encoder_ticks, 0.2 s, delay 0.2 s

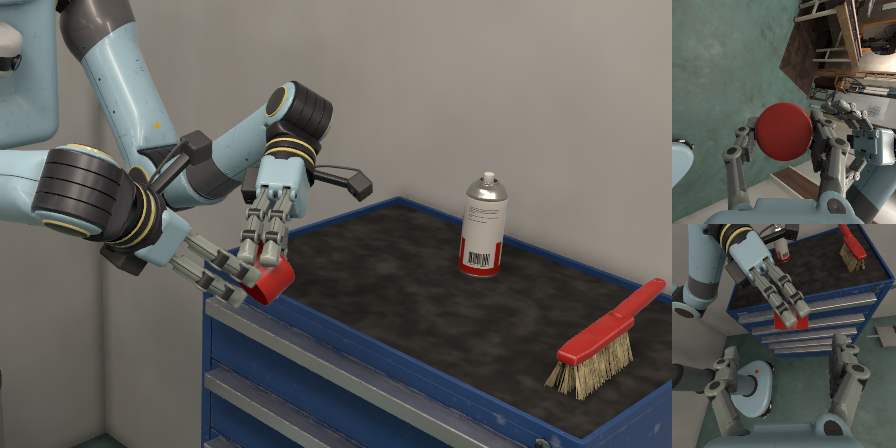R joints 68 -5 36 56 -105 113, 622 -4 213, -18 81 -56, 97 5 -25, 104. L joints 37 -3 90 38 -90 -135, 627 75 171, 46 -65 -61, 29 -54 79, 63. Torso joints 562. Camera 1443 -688 677, -63 68 -37, 72 70 6
2818,1993,2455,2680,859,3337,104,2464,2017,3078,2476,1029,512,63,562

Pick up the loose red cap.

2799,1994,2475,2703,876,3394,104,2454,1995,3077,2520,1046,503,54,562
